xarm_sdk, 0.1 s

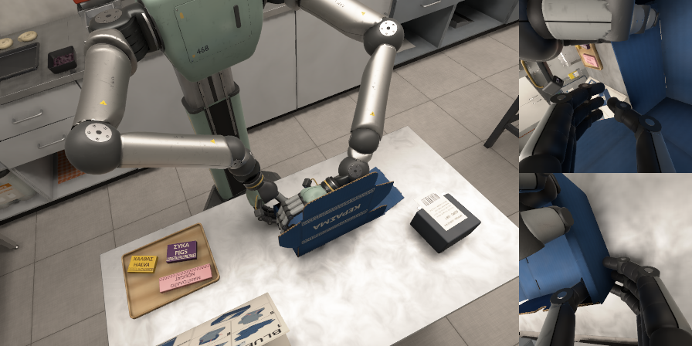R 484 -71 37, 34 20 -92, -40 -85 -34, 9, tips 0 -11 145, 23 5 143, 0 15 146, -23 10 144. L 567 -92 110, -6 -89 -46, 48 38 -79, 4, tips 0 12 145, 23 -10 146, 0 -10 147, -23 -10 147. Base. Camera 896 -281 867, -56 24 -80, 52 85 -11
right.set_servo_cartesian([484.5, -70.8, 37.5, -160.0, -12.0, -29.5])
right.set_gripper_position(59)
right.move_thumb(0.0, -11.4, 145.3)
right.move_index(23.0, 5.4, 143.1)
right.move_middle(0.0, 15.1, 145.9)
right.move_ring(-23.0, 10.0, 144.3)
left.set_servo_cartesian([566.9, -92.3, 110.2, -120.2, 23.8, 163.2])
left.set_gripper_position(24)
left.move_thumb(0.0, 11.6, 144.8)
left.move_index(23.0, -10.2, 146.4)
left.move_middle(0.0, -9.7, 146.6)
left.move_ring(-23.0, -9.8, 146.8)
base.move(0.0, 0.0, 0.0)

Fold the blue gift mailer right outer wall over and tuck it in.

right.set_servo_cartesian([484.5, -71.0, 37.5, -159.8, -11.9, -29.6])
right.set_gripper_position(2)
right.move_thumb(0.0, 1.2, 139.9)
right.move_index(23.0, 0.5, 141.1)
right.move_middle(0.0, 1.0, 140.6)
right.move_ring(-23.0, 8.9, 143.8)
left.set_servo_cartesian([566.5, -93.1, 98.7, -120.2, 23.7, 163.9])
left.set_gripper_position(27)
left.move_thumb(0.0, 11.7, 145.3)
left.move_index(23.0, -10.3, 146.3)
left.move_middle(0.0, -10.0, 146.7)
left.move_ring(-23.0, -10.0, 146.9)
base.move(0.0, 0.1, 0.0)
